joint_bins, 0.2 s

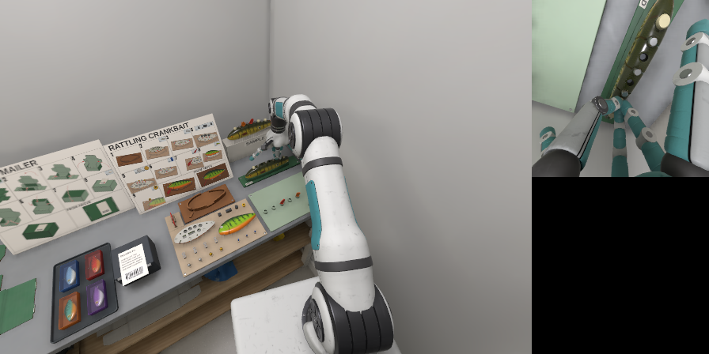R joints 6 56 63 0 60 8, 746 -68 82, 1 0 -100, 97 -25 1, 0, tips 0 -8 148, 113 -36 129, 4 3 150, -8 8 148, -112 -36 130. Torso joints 699. Base. Camera 18 168 814, 63 -16 -76, -25 -97 0

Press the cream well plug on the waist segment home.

128 132 126 128 126 128 0 128 131 126 128 128 129 125 125 126 131 124 126 128 128 128 128 128 128 128
